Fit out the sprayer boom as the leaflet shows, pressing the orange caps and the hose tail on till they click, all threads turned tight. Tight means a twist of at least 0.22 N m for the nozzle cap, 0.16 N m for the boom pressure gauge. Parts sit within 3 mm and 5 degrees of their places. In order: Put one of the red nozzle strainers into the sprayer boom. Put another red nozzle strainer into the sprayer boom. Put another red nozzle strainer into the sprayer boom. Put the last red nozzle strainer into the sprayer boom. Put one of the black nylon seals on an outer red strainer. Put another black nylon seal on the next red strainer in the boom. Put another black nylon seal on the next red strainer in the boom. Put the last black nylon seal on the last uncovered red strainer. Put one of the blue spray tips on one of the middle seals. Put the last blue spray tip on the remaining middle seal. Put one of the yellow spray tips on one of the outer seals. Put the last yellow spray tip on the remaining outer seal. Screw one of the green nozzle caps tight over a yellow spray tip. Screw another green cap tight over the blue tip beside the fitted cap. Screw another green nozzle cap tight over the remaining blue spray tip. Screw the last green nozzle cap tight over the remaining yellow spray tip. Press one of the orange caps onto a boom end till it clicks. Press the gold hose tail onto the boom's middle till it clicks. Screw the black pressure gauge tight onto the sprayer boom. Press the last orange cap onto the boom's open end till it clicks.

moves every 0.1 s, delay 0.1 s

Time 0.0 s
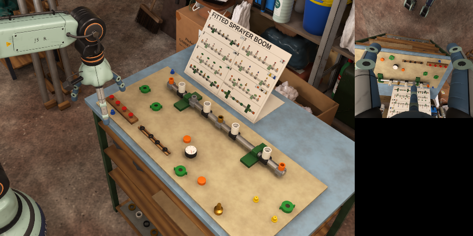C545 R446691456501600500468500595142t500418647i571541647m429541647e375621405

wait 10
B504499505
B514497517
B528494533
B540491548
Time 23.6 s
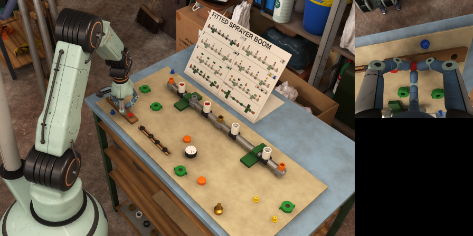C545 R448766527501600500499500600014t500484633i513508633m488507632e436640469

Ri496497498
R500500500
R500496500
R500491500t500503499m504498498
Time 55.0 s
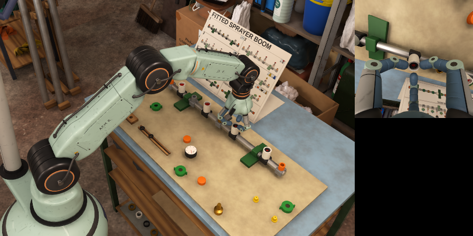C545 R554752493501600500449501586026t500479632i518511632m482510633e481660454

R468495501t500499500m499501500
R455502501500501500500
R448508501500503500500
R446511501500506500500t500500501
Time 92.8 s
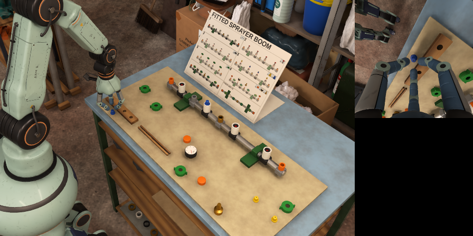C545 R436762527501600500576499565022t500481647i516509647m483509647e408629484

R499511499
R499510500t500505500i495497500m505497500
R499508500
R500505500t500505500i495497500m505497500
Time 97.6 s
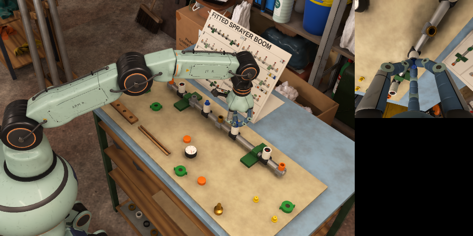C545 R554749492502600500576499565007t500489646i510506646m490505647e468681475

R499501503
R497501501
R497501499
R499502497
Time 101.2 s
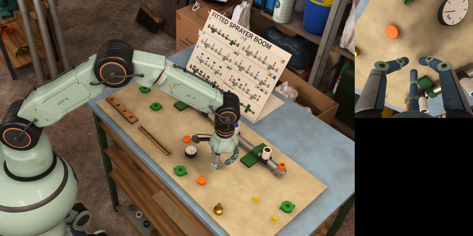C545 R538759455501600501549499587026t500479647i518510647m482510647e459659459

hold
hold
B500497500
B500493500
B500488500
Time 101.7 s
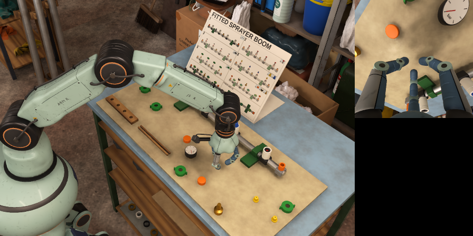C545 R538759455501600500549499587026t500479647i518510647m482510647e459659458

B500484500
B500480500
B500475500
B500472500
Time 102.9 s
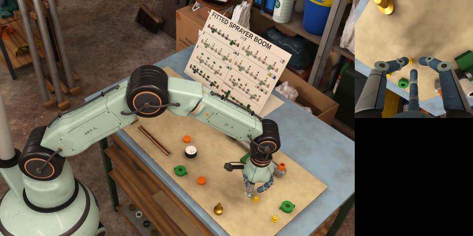C545 R563759426501600500549499587026t500479647i518510647m482510647e483659431

B500468500
B500470500
B500473500
B499476500
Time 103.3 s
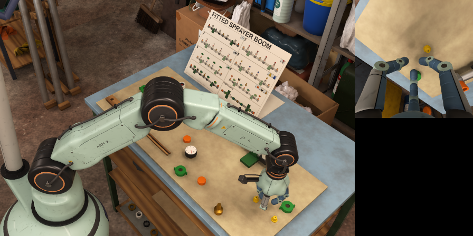C545 R572759416501600500549499587026t500479647i518510647m482510647e492659420

B499480500
B500485500
B500489500
B500494500
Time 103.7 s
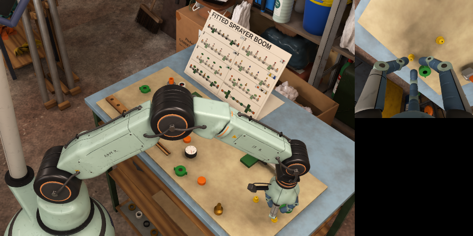C545 R577759409501600501549499587026t500479647i518510647m482510647e498659413

hold
hold
hold
hold
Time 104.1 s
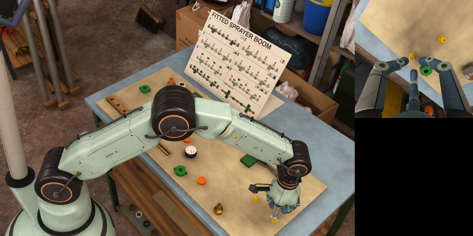C545 R578759409501600500549499587026t500479647i518510647m482510647e499659412

hold
R500505499
R499510499
R499512499
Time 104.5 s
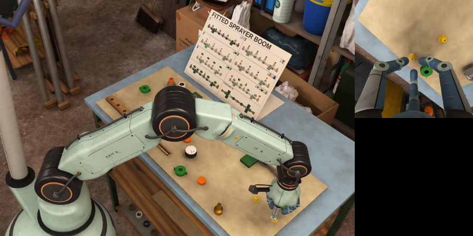C545 R578761408501600500549499587026t500479647i518510647m482510647e499660412

R500511499
R500511499
R500511500t500506500i495497500m505498500
R500509500
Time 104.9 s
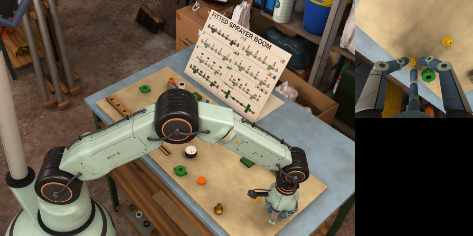C545 R578766408501600500549499587026t500479647i518510647m482510647e501662412

R500505500t500506500i495497500m505497500
R500502500t500506500i495497500m505497500
Rt500506500i495497500m505497500
Rt500506500i495497500m505497500
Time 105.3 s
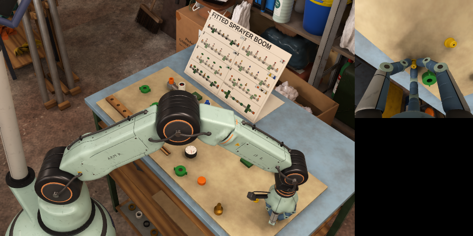C545 R578768408501600500549499587011t500487647i512507647m488507647e501663412

Rt500503498i496498498m503498498
Rt500508495i490494494m509494494
Rt500512493i485491490m515491490
R500499500t500513493i483490489m517490489
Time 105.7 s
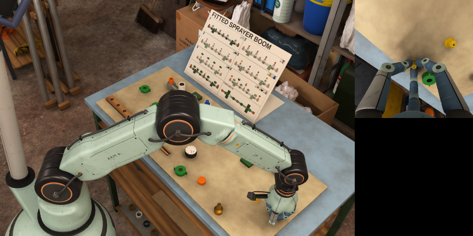C545 R578768408501600500549499587008t500489647i510506647m489506647e501663412

R500494500
R500487502
R501481513
R501478526
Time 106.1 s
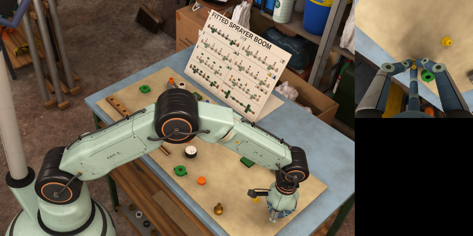C545 R578765408501600500549499587007t500489646i510506647m490506646e500661412

R501478536
R501479542
R501481544
R501482546
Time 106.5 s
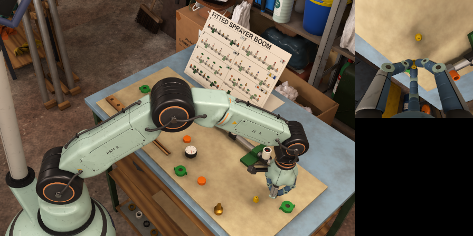C545 R578754425501600500549499587007t500489646i510506647m490506646e498659418

R501484546
R501485546
R501486546
R501488545500500500500
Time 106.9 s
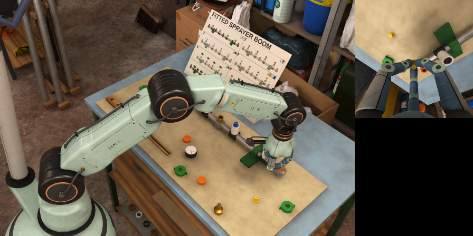C545 R578747445501600500549499587007t500489646i510506647m490506646e496659427

R501491541
R501494535
R501496523
R500499512
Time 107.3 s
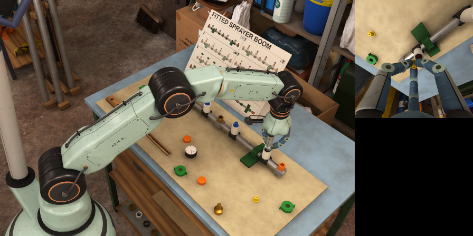C545 R579743462501600500549499587007t500489646i510506647m490506646e497664435

R500500505
hold
hold
hold
R499505500
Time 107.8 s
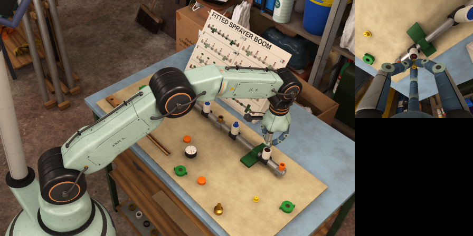C545 R579743464501600500549499587007t500489646i510506647m490506646e497665436

R498511500
R498513500
R499512500
R500508500m517492490
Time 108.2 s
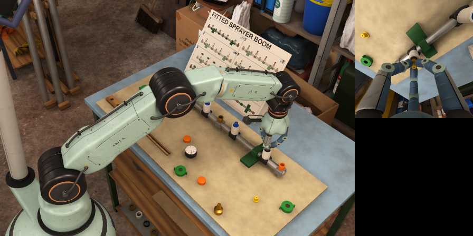C545 R578747464501600500549499587007t500489646i510506647m490506646e497665436

R500505500
R500503499
R501502499
R501500500
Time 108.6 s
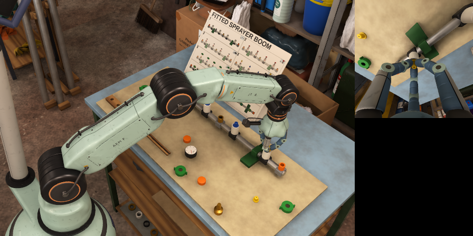C545 R578750464501600500549499587007t500489646i510506647m490506646e498666437

R501500502
R499500502
R498500501
R498500500
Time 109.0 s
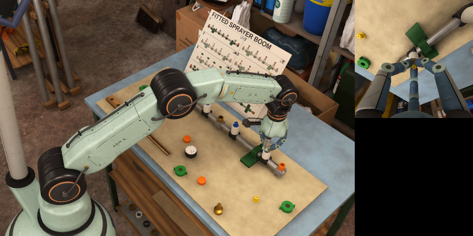C545 R578750464501600500549499587007t500489646i510505647m490506646e498666437

R499501498
R500503499
R501506500
R501509501
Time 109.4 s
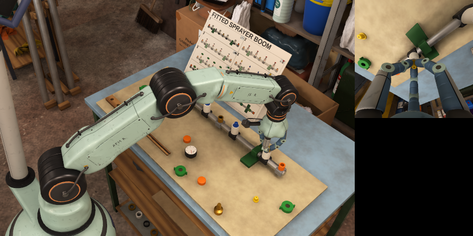C545 R578750464501600500549499587007t500489646i510505647m490506646e497665437

R501511501
R501512501m516491490
R501511500t500510495i488493493m512493493
R501506500t500503499i496498498m504497498
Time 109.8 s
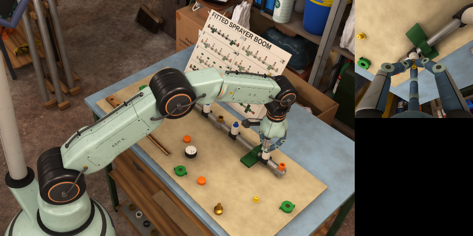C545 R578750464502600500549499587007t500489646i510505646m490506646e498666437

R501501500t500499500i501500500m499501500
R501500500t500496500i503501500m497502500
R500500500t500495500i504502500m496502500
Rt500487500i511507500m489506500
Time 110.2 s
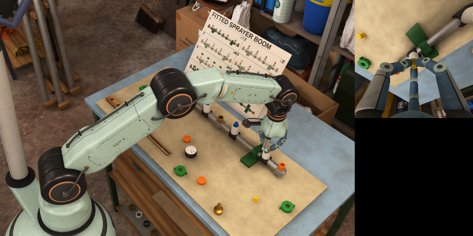C545 R578750464501600500549499587011t500487646i512506646m488507646e498666437

Rt500490500m489506500
Ri506504500m493504500
Rm498501500
R500499500
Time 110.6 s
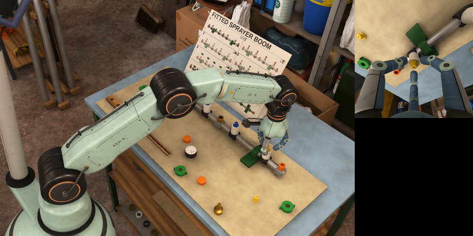C545 R578750464501600500549499587034t500476646i522512646m478513646e498666437

R500494500
R500488498
R496486487
R492490476500499500500t500503500i497498500m503498500
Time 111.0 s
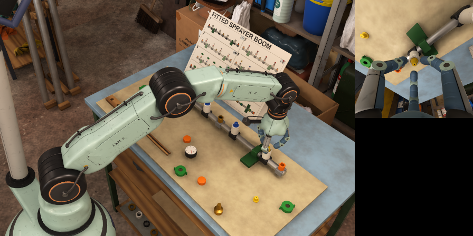C545 R578747463501600500549499587033t500476646i522512646m479512646e497665436

R490500468500495500500t500503499i495498498m504498498
R488511465500490500500t500503500i497499500m503498500
R488517465500484500500t500503499i495498498m504497498
R488519465500479500500t500501501i500500501m500500501
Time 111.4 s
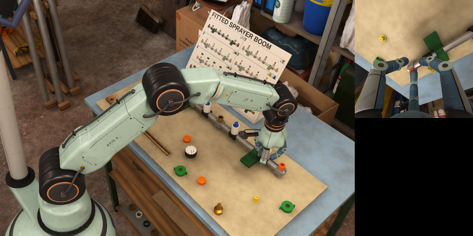C545 R573748449502600501539499592026t500479646i518511646m482511646e493657430

R488519465499478500500t500503499i496497499m504498499
R488518466499477500500t500499501i502501501m498501501
R489516468500477500500m499501501
R490513471500479500500
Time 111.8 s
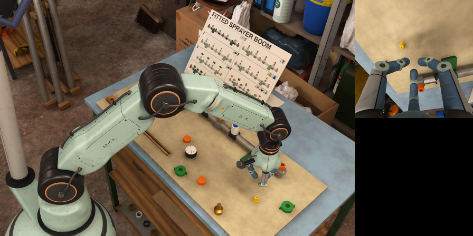C545 R568756434501600501506499600023t500480646i516510646m483510646e492653424

R493508479499482500500
R496503488499486500500
R498501495
R499501499500498500500
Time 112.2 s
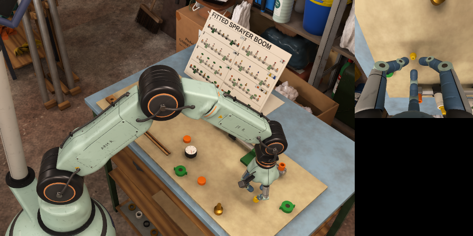C545 R565759426501600500482500598026t500479647i518511646m482511646e491651420

R500500500
hold
R500501500
R500505500
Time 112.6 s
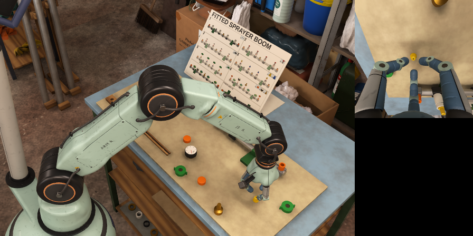C545 R565759426502600500481500598026t500479647i518511646m482511646e491651420

R500509500
R501511500
R501512500
R500512500
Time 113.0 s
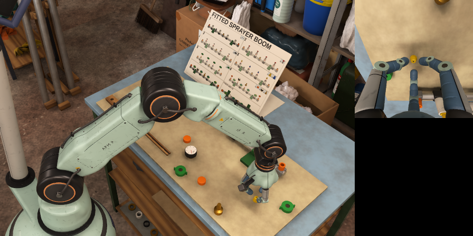C545 R566763426501600500481500598026t500479647i518511646m482511646e492652420

R499511501t500505500i497498500m504498500
R500508501
R500505500t500505500i496498500m504497500
Rt500505500i496498500m504497500
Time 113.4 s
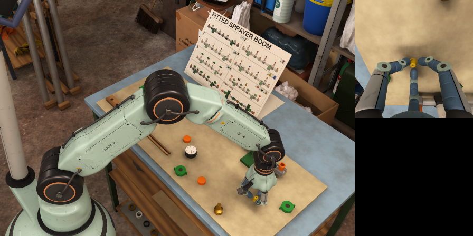C545 R565767426501600500481500598019t500483647i516509646m485509647e494655421

Rt500505500i496498500m504497500
Rt500505500i496498500m505498500
Rt500505500i496498500m505498500
Rt500501499i499499499m502499499
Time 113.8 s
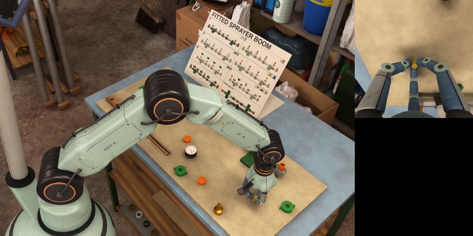C545 R565768426501600500481500598010t500488647i512507647m489507647e494655421

Rt500506496i493496496m507495495
Rt500510494i487493492m513492491
R500499500t500513493i484491490m516490489
R500494500m516491490
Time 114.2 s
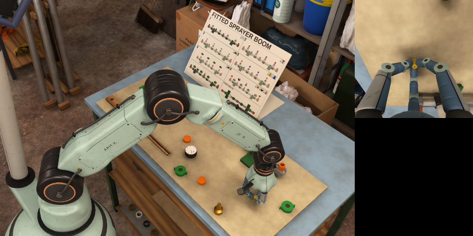C545 R565768426501600500481500598008t500490646i511507646m490506646e494655421

R499488503
R494482513
R488478525500500501500
R482478539
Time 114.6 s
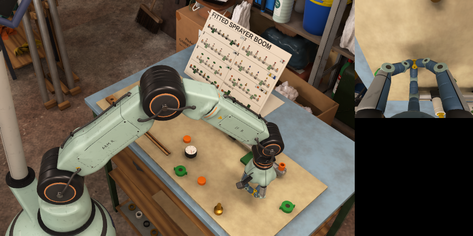C545 R564762430501600500481500598007t500490646i511507646m490506646e492652422

R477481549
R474483553
R473485555
R474487555
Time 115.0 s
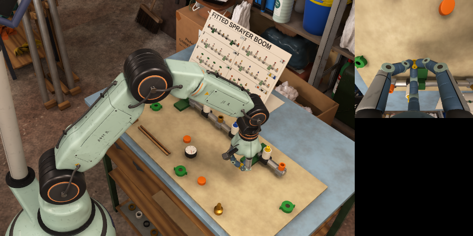C545 R553753451501600500481500598007t500490646i511507646m490506646e483646429

R474489556
R474490556
R473491556
R473491556
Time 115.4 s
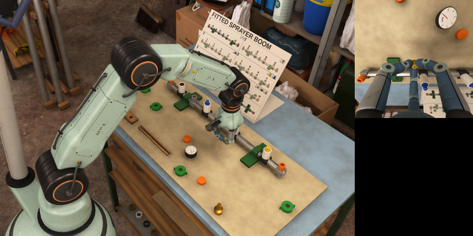C545 R543749473501600500481500598007t500490646i511507646m490506646e476643438

R474492556
R474493556
R474494555
R473494556
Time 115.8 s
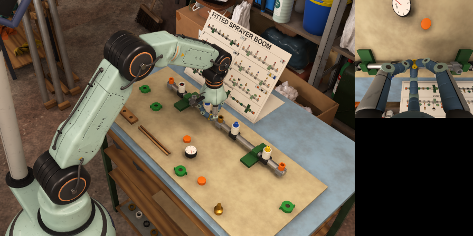C545 R530745500501600500481500598007t500490646i511507646m490506646e471645447

R473495556
R474496556
R474497556
R474498555
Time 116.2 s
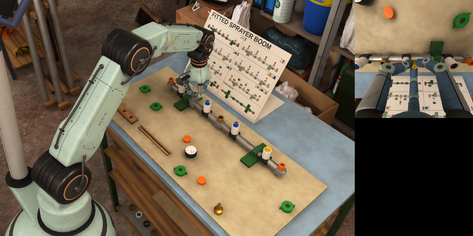C545 R518743525501600500481500598007t500490646i511507646m490506646e467650459

R475500552
R479501543
R484502533
R490501521
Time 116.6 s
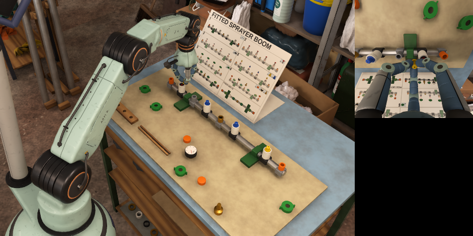C545 R508743546501600501481500598007t500490646i511507646m490506646e465660471

R495501512
R498501505
hold
hold
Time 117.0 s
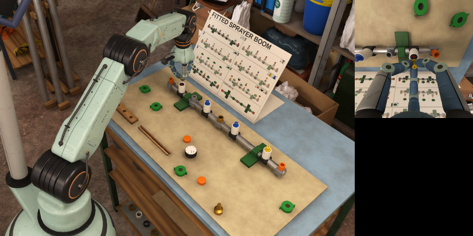C545 R505743550501600501481499598007t500490646i511507646m490506646e464665475

R500505499
R500511499
R499513499
R499512500
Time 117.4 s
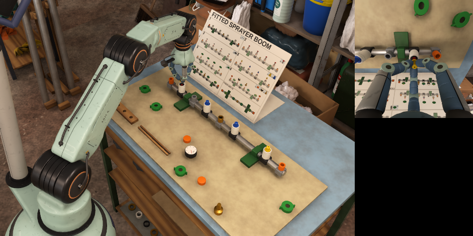C545 R505746550501600501481499598007t500490646i511507646m490506646e464665475

R500508500
R500505500
R501503499
hold
